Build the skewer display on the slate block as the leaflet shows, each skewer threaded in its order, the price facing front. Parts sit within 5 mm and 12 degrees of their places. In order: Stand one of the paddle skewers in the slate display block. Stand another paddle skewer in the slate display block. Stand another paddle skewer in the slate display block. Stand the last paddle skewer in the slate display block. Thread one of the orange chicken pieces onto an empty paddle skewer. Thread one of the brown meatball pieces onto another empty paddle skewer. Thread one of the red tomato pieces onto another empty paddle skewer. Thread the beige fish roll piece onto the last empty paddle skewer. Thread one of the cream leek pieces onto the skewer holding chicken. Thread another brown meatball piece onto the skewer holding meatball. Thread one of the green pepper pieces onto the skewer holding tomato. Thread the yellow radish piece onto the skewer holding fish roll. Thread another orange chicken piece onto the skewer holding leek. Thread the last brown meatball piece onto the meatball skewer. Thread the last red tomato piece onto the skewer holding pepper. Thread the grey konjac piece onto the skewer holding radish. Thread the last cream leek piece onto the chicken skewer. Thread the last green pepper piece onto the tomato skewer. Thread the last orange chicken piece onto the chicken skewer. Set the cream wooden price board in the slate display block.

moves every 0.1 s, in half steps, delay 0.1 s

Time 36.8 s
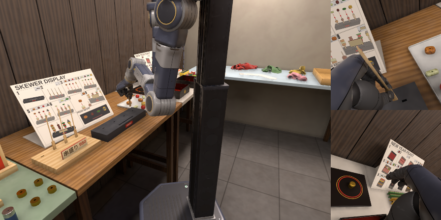C523 R491558606482594529450466580096t515488623i521606624m504606625r487607622l472604602e490564517 L447591517514595528592498460000t515460624i517446626m506455563r490457556l478458550e491562420

L507518510
hold
L501500499
hold
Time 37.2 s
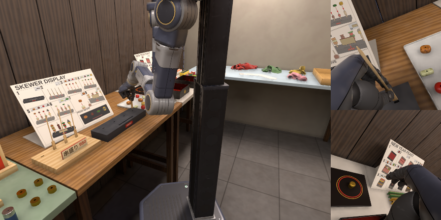C523 R491558606482594529450466580096t515488623i521606624m504606625r487607622l472604602e490564517 L448593519514595528592498460000t515460624i517446626m506455563r490457556l478458550e491562421

hold
L503500497
L503502497501496501500t503489496
L504506496501494504500
L507510496503492506500
L507510496503492506500
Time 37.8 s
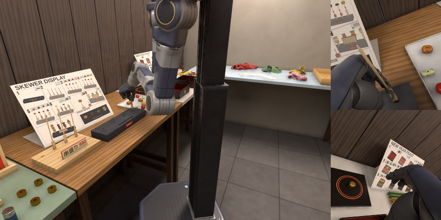C523 R491558606482594529450466580096t515488623i521606624m504606625r487607622l472604602e490564517 L449595518511595530593501464000t516460624i517446626m506455563r490457556l478458550e493563420

L506506497501494504500
L504506499
L501508499
L500508497
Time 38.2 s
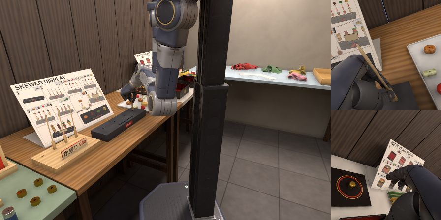C523 R491558606482594529450466580096t515488623i521606624m504606625r487607622l472604602e490564517 L449596518508595530594503467000t516460624i517446626m506455563r490457556l478458550e494563419

L500508497
L501510499
L503512497
L503510497
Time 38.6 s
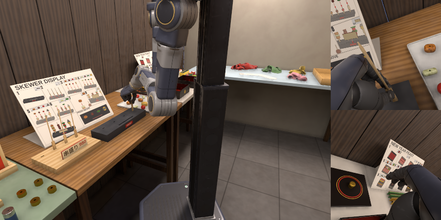C523 R491558606482594529450466580096t515488623i521606624m504606625r487607622l472604602e490564517 L449598518508595531594503467000t517459624i517446626m506455563r490457556l478458550e494563419

L503508497t501490497i502512495
L501502499
hold
hold
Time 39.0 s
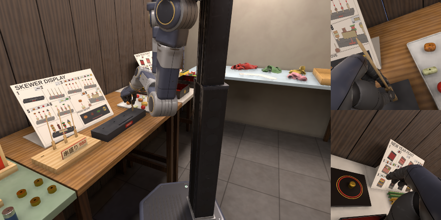C523 R491558606482594529450466580096t515488623i521606624m504606625r487607622l472604602e490564517 L449599518508595531594503467000t517460624i517446625m506455563r490457556l478458550e494563419

L501496499
L501488499
L497482500
L493482501
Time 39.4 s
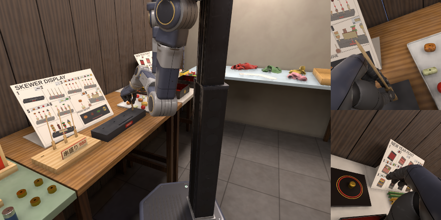C523 R491558606482594529450466580096t515488623i521606624m504606625r487607622l472604602e490564517 L449597518508595530594502467000t517460624i518446625m506455563r490457556l478458550e493563419

L494488500
hold
hold
L503502497501502501500
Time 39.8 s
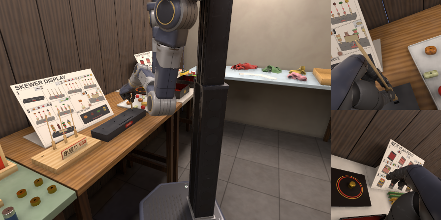C523 R491558606482594529450466580096t515488623i521606624m504606625r487607622l472604602e490564517 L448595519508595530594502467000t517460624i518446625m506455563r490457556l478458550e493563420

L504504496503504503500
L506506494501506504500
L509506494501506504500
L506508497
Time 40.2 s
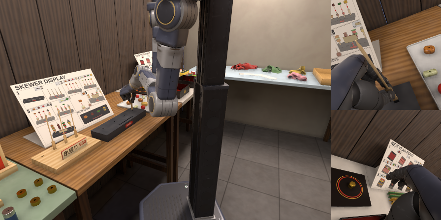C523 R491558606482594529450466580096t515488623i521606624m504606625r487607622l472604602e490564517 L449597518507595531593505463000t517460624i518446625m506455563r490457556l478458550e495563418

L501508499501500501500
L501508499
L503510497
L503510497
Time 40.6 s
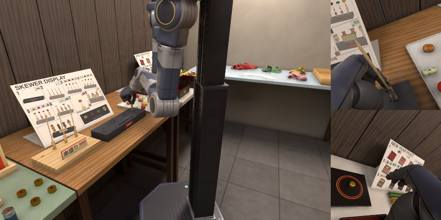C523 R491558606482594529450466580096t515488623i521606624m504606625r487607622l472604602e490564517 L449599518507595532593506463000t517460624i518446625m506455563r490457556l478458550e495563418

L501510499
L501506499
hold
hold
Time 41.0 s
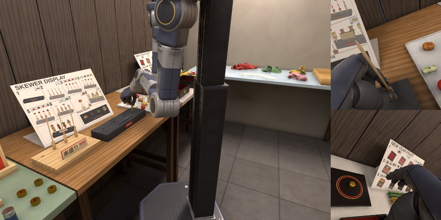C523 R491558606482594529450466580096t515488623i521606624m504606625r487607622l472604602e490564517 L449600518507595532593506463000t517460624i518446625m506455563r490457556l478458550e496563417

hold
hold
L501500496
hold
L500498497
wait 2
L501506499
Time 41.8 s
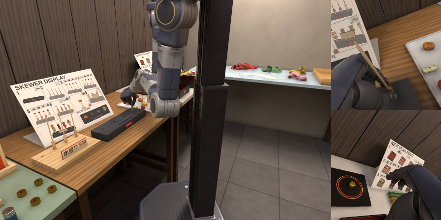C523 R491558606482594529450466580096t515488623i521606624m504606625r487607622l472604602e490564517 L449600518507595532593506463000t517460624i518446625m506455563r490457556l478458550e496563417

L501512499
L501514499
L501512499
L503512497
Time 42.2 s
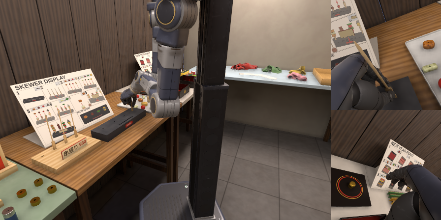C523 R491558606482594529450466580096t515488623i521606624m504606625r487607622l472604602e490564517 L449603518507595532593506463000t517460624i518446625m506455563r490457556l478458550e496563417

L503512497t500492497i501509496
L501508499t500497499i500503499
Lt500501500i500499500
Lt500502500i500498500
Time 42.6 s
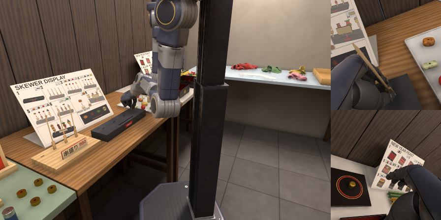C523 R491558606482594529450466580096t515488623i521606624m504606625r487607622l472604602e490564517 L449605518507595532593506463000t517460624i517445626m506455563r490457556l478458550e496563417

Lt500503500i500497500
Lt500504500i500496500
Lt500507500i499494500m500501505r500502504l500502504
Lt499506500m500501504r500501503l501503504
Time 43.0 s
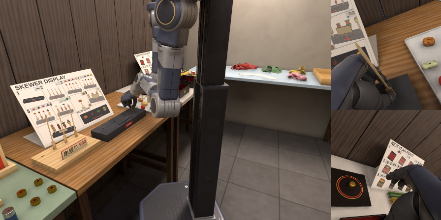C523 R491558606482594529450466580096t515488623i521606624m504606625r487607622l472604602e490564517 L449605518507595532593506463001t517464625i517441626m506455563r490457556l478458551e496563417

Li499497500m500501508r500502507l500501504
Lt499501500i499499500m500500505r500501504l500500502
Lm500499504r500500504l500500502
Li499500500m500500502r500500502
